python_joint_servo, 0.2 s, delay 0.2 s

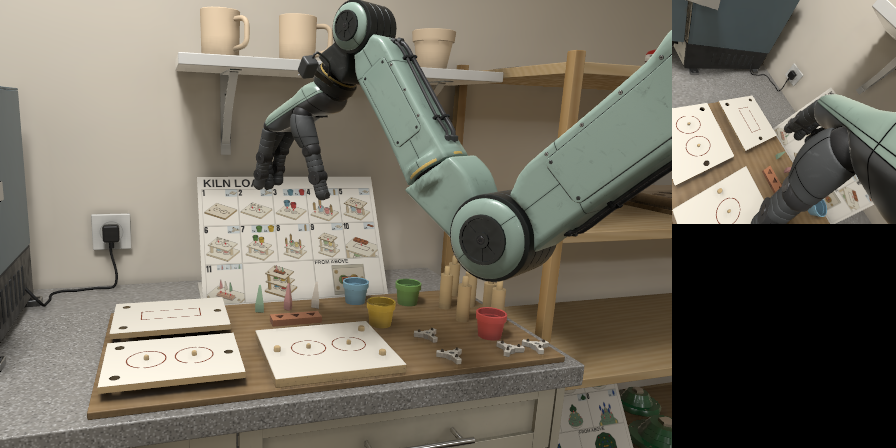R joints -11 38 105 1 -106 -1, 703 145 306, 0 0 -100, 97 23 0, 115, tips 19 -13 148, 27 125 149, 5 126 150, -16 126 145. Torso joints 779. Base. Camera -55 581 426, 80 -56 -20, -56 -83 4
arm.servo_j([-0.191, 0.664, 1.828, 0.022, -1.847, -0.025])
arm.gripper.move(0.115)
arm.move_thumb(0.019, -0.013, 0.148)
arm.move_index(0.027, 0.125, 0.149)
arm.move_middle(0.005, 0.126, 0.150)
arm.move_ring(-0.016, 0.126, 0.145)
torso.move(0.779)
base.move(0.000, 0.000, 0.000)

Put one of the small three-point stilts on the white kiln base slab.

arm.gripper.move(0.099)
arm.move_index(0.022, 0.125, 0.149)
arm.move_middle(0.006, 0.076, 0.131)
arm.move_ring(-0.016, 0.079, 0.135)
